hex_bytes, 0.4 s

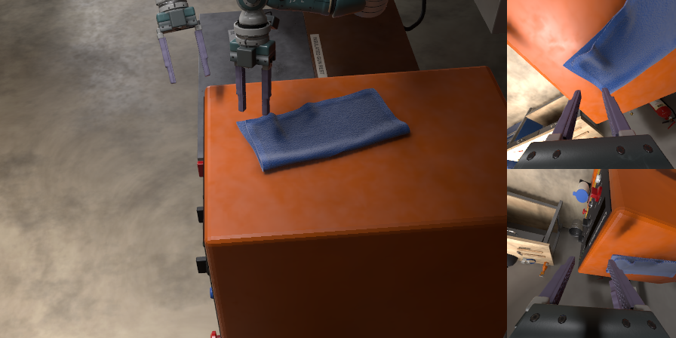R -183 864 1088, 19 74 -64, 96 0 28, 64. L -42 854 963, -3 96 -29, 93 -9 -37, 40. Camera 2166, -4 73 68, 100 5 0

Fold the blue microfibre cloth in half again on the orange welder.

8046F57827F585680C33377F8618E96AF71E2C97FC
